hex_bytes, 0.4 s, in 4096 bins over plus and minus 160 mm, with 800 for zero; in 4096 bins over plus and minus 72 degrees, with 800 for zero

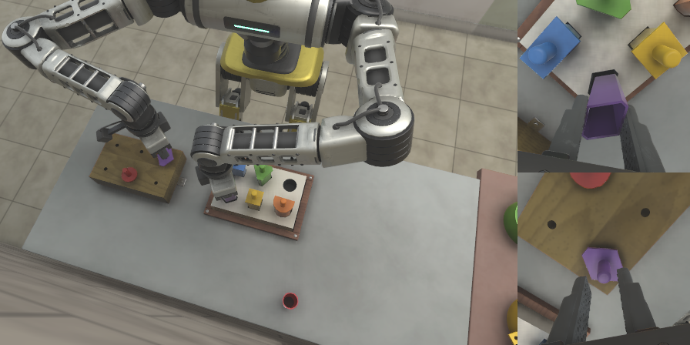R -265 787 381, 0 100 0, -57 0 82, 26. L -103 779 280, 0 100 0, 29 0 -96, 31. Base. Camera 895, -3 93 37, 100 3 0

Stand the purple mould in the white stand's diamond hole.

7FD80192F800800800C2A7FF7FB958800800800C00800800800
